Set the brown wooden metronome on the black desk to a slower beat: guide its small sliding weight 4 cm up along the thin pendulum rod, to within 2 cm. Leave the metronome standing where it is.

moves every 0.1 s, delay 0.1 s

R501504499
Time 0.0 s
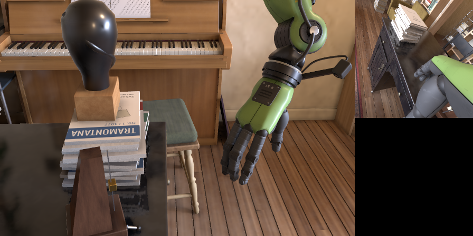C530 R539589369500600500431500427096t515488623i521606624m504606625r487607622e534479418

Rm500498500
Ri498500500m500481499r500489501
Ri496500500m500456485r500458494
Ri495500500m502445462r502437467
Rm502458456r503449447
Ri498500500m502482468r502477457
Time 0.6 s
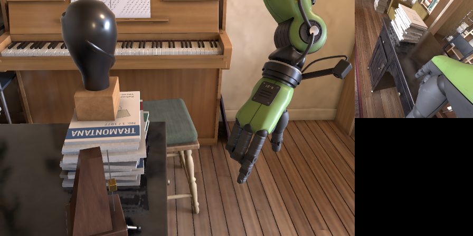C530 R539589369500600500431500427076t515488623i517605624m505553600r488551603e534479418

Rr501496479
Rm500499494r500499493
Rt500501500i500499500m500500496r500500495
R497504502498503499500t500503501i500497501
R491505508494508498500t500516504i500484504m500500497r500500497
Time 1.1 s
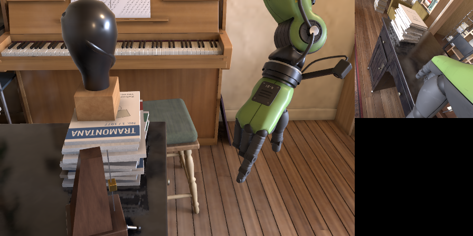C530 R539589369500600500431500427070t515489623i516604624m506544575r490540567e534479418

R483506515489515496500t500504501i500497501m500500499r500500499
R477508520485521496500
R473509523482525496500t500496499i500504499
R471509522481528498500t500506501i500492501m500500499r500501499
R471509521481531499500t500502500i500497500m500500501r500501500
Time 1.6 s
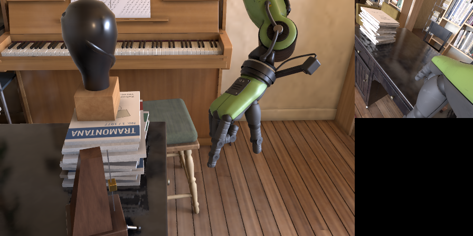C530 R528591377503597475411491455063t515494625i516599626m506544574r490540566e538496450

R472510520482532499500t500503499i500497499
R472511518483533499500i500500499m500500501r500500501
R471512516484534499500t500502499i500497499
R471513515485534498500t500505500i500495500
R471514513486534497500t500504500i500497500
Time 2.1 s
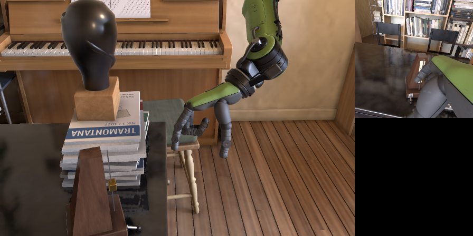C530 R512595386482585451402488515054t515499624i516592625m506544575r490541566e560533475

R470514512488534496500t500516501i500486501m500500498r500500498
R470515510489535495500t500504500i500496500m501500500r500499500
R470514510489535494500t500504500i500496500
R470514509490535493500t500501499i500499499m500500501r500500501
R471513508491533493500t500513499i500487499m500500498r500501498
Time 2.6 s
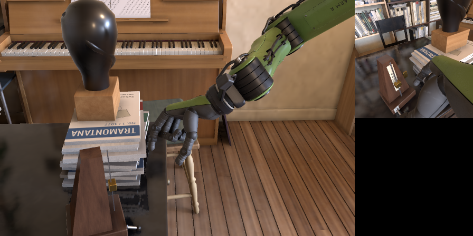C530 R496602393458577452429505571041t515508625i516584626m507544574r490540566e572563464

R474511506492530493500t500504500i500498500m499500500r500501500
R479507505494525494500t500510499i500490499m500500499r500500499
R485505504496519495500t500499500i500502500m500500501r500500501
R491503502498511497500
hold
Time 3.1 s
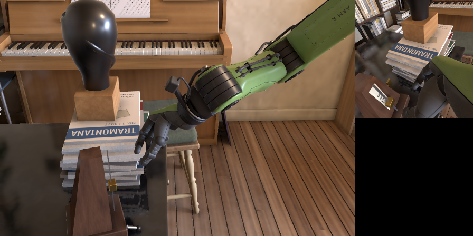C530 R484606396448577465468521593027t515518624i516575625m506544574r490541565e567573444

R500501500500501500500
hold
hold
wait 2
R500503498
hold
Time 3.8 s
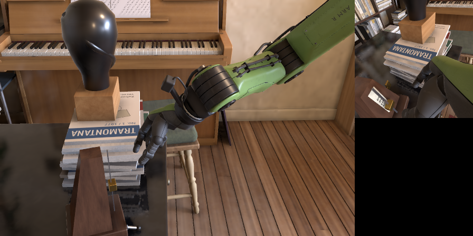C530 R484605396447578466470521593030t515515624i516578625m506544574r490541566e567573443

hold
hold
R494507495500500498500t500502500i500498500
R487513491500499496500t500509499i500491499m500500499r500500499
R482518488500498495500t500504500i500497500m499500500r500499500
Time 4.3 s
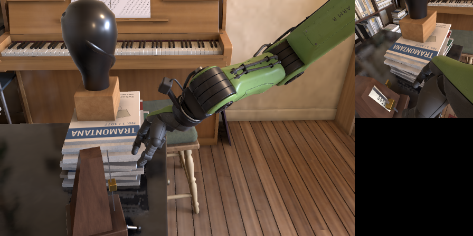C530 R482607395449578465471522593029t515516624i516577625m506544574r490541566e566574442

R481519488500498495500t500511499i500490499m500500498r500500498
R481519489500498494500t500497501i500504501m500500501r500500501
R483518491500499495500
R486515492500499495500
R489512494500499496500t500499500i500499500
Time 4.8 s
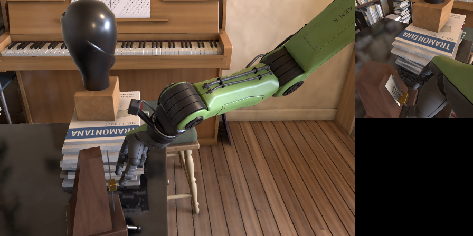C530 R473616390457583464470525592025t515520624i516575626m506544574r490540566e562575429

R492509495t500501500
R494506497500499499500
R497503498
hold
Ri499500500
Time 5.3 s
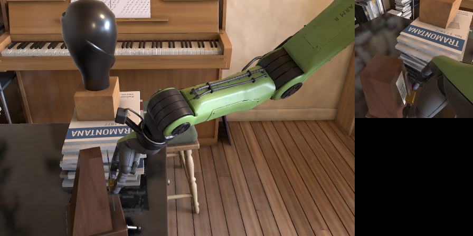C530 R470619389461584463469526592024t515520625i516573626m506544574r490541566e559574423

hold
Rt500504500i500496500
Rt500505500i500494500
R500502499t500505500
Rt500505500i500494500
Rt500505500i500494500
Rt499505500i500494500
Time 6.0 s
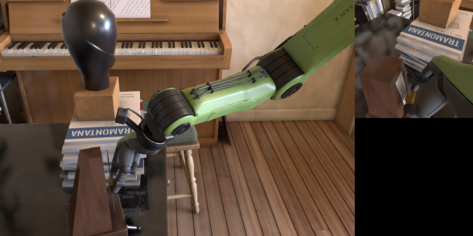C530 R470619389461584463469526592015t516525625i515568626m506544574r490541566e559574423

Rt499505500i500494500
Rt500502499i500497499
Rt501506498i501493498m500500498r500500498
Rt501508497i501492497m500500497r500500497
Rt501509498i501491498
R500498498m500500497r500500497
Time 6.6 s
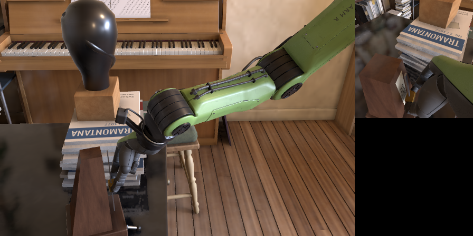C530 R470619389461584463469526592010t515528624i515563626m506544573r490541564e559574423

R500494498m500500497r500500497
R500490498500501501500m500500497
R500488498500501501500m500500497r500500497
R500487498500501502500
R500487498m500500497r500501497
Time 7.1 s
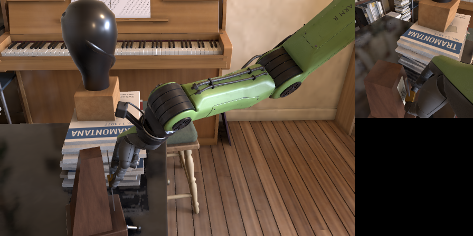C530 R470615389459584464470525592010t515529624i515563626m506544569r490541560e559573424

R501489498500500501500
R500492498500500501500m500500497
R500496499r500501499
R500499499
hold
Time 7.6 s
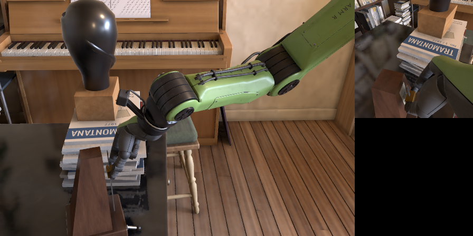C530 R470610389457583465470524592010t515529624i515563626m507544565r490542557e558572425

hold
R500502498500500500500t501504499i501496499
Rt501500500i500499500
Rt500498500i500502500
Rt500497500i500503500
Rt500497500i500504500
Rt500495500i500507500m500500502r500499502
R500501499t500498500i500505500r500499505
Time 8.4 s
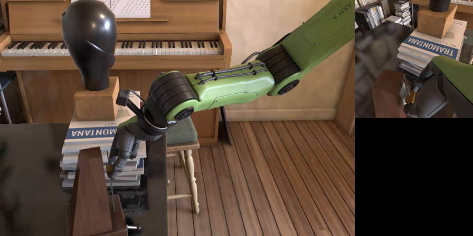C530 R470610389457583465470524592015t515525624i515567626m506544564r490542557e558572425

Rm500499507r500498506
Ri500500499m500499507r500499506
Rm500500506r500499504
R502500500t500498500i500502500m500500502r500500503
R507498503500501502500m500500502
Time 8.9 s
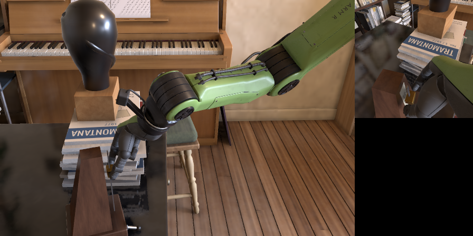C530 R470610389457583465470524592018t515523624i515570625m507543573r490540565e558572425

R513496506500501504500t500495500i500505500
R519494509500501505500
R524492510500502506500t500495500i500505500
R526491511500502506500t500496500
R526491511500502506500t500495500i500505500
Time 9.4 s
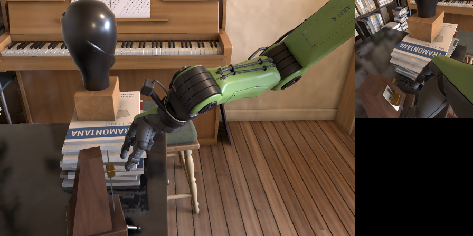C530 R478605393450580466471522593027t515518624i515577626m507543574r490540566e563574435

R524491511500502505500t500496500
R520493509500501504500t500495500i500505500
R515495506500501503500t500496500
R509498502
R504500500
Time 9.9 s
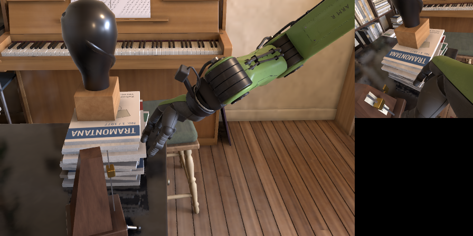C530 R489601399443575467471520594037t515511624i515583626m507543574r490540566e568572448

R501502499500500500500
hold
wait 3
R501503498
hold
R501502498
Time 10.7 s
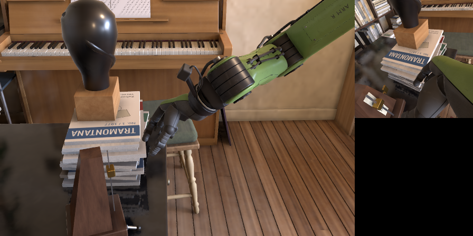C530 R489601399443575467471520594037t515511624i515583626m507543574r490540566e568571449

hold
hold
hold
hold
hold
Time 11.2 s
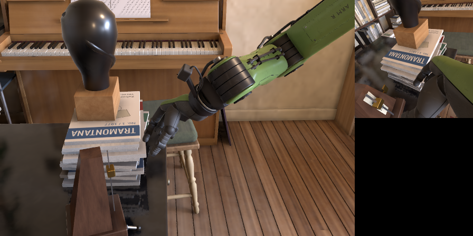C530 R489601399443575466471520594037t515511624i515583626m507543574r490540566e568571449

hold
hold
hold
hold
hold
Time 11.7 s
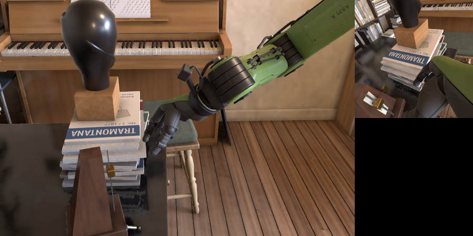C530 R489601399443575466471520594037t515511624i515583626m507543574r490540566e568571449

done
